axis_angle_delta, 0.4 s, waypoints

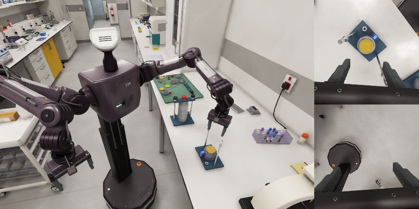R 323 -378 314, 0 0 -100, 0 -100 0, 110. L 569 284 242, 0 0 -100, -99 -10 0, 68. Base. Camera 785 -403 901, -57 58 -59, 72 70 -1

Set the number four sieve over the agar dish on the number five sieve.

right position: 0.1 -0.1 -0.1
left position: -3.7 2.9 4.0; rotation: 0.49 0.87 0.10 0.3
base: 0.0 0.0 0.0
